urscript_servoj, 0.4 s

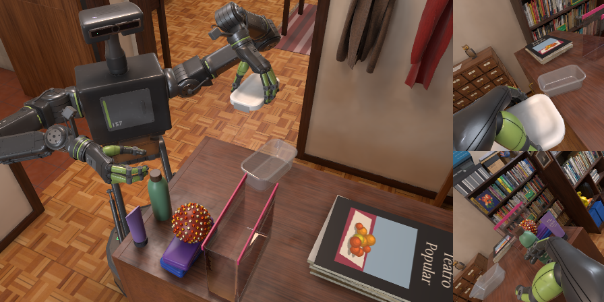R joints 101 51 -81 121 -127 34 -44, 486 -7 1267, 12 97 -19, 99 -12 -3, 47, tips 15 16 125, 23 78 126, 6 78 125, -10 40 67, -21 39 60. L joints -10 113 63 113 98 -103 81, 361 338 1304, 19 -17 -97, -77 -63 -4, 94, tips 15 10 124, 21 -99 125, 4 -99 125, -13 -99 121, -28 -106 101. Torso joints 427. Camera 1224 -35 1955, -69 24 -68, 33 94 -1
servoj([1.7672, 0.8896, -1.4142, 2.1069, -2.2098, 0.5861, -0.7685]) # right
rq_move(130) # right
set_thumb([0.015, 0.016, 0.125]) # right
set_index([0.023, 0.078, 0.126]) # right
set_middle([0.006, 0.078, 0.125]) # right
set_ring([-0.010, 0.040, 0.067]) # right
set_little([-0.021, 0.039, 0.060]) # right
servoj([-0.1777, 1.9800, 1.0919, 1.9725, 1.7019, -1.7998, 1.4070]) # left
rq_move(5) # left
set_thumb([0.015, 0.010, 0.124]) # left
set_index([0.021, -0.099, 0.125]) # left
set_middle([0.004, -0.099, 0.125]) # left
set_ring([-0.013, -0.099, 0.121]) # left
set_little([-0.028, -0.106, 0.101]) # left
set_torso([0.427])

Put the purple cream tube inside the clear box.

servoj([1.8273, 0.9966, -1.6011, 1.9180, -1.6173, 0.2361, -1.4025]) # right
rq_move(131) # right
set_index([0.023, 0.077, 0.125]) # right
set_little([-0.021, 0.039, 0.059]) # right
servoj([-0.1769, 1.9818, 1.0926, 1.9711, 1.7032, -1.8011, 1.4067]) # left
rq_move(45) # left
set_thumb([0.016, -0.030, 0.127]) # left
set_index([0.021, -0.076, 0.126]) # left
set_middle([0.004, -0.085, 0.125]) # left
set_ring([-0.012, -0.092, 0.122]) # left
set_little([-0.029, -0.106, 0.101]) # left
